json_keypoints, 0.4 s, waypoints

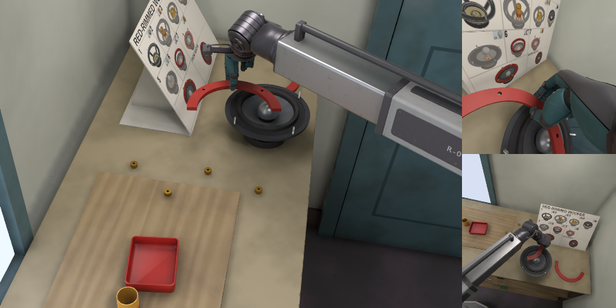R 774 -317 147, -5 6 -100, 45 -89 -8, 18, tips 15 32 121, 23 65 123, 6 64 122, -8 29 65, -16 31 57. Base. Camera 383 818 1059, 23 -68 -70, -92 -37 7
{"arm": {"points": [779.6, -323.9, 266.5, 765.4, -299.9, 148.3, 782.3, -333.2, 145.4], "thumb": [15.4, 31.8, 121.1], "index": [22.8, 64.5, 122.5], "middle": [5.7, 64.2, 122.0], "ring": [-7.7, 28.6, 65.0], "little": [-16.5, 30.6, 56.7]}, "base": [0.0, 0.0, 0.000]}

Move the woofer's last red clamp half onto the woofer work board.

{"arm": {"points": [823.0, -241.6, 266.5, 809.3, -225.5, 147.8, 823.1, -243.9, 145.9], "thumb": [17.0, 49.1, 114.7], "index": [21.8, 55.3, 120.5], "middle": [5.4, 56.0, 118.9], "ring": [-8.0, 28.0, 64.4], "little": [-16.4, 30.8, 58.0]}, "base": [-0.2, 0.0, 0.000]}
